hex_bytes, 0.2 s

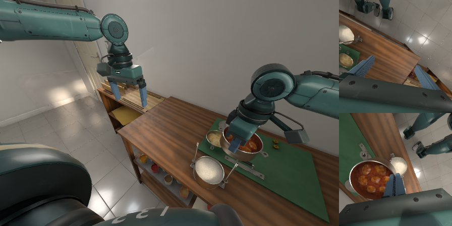R 200 296 215, 0 100 -1, -76 -1 -65, 4. L -145 215 364, 0 100 0, -92 0 39, 110. Base. Head 23 37. Camera 548, 0 61 80, 100 0 0

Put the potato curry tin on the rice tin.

7389B08127EF80166BFFF800800800800800800000800800800800800
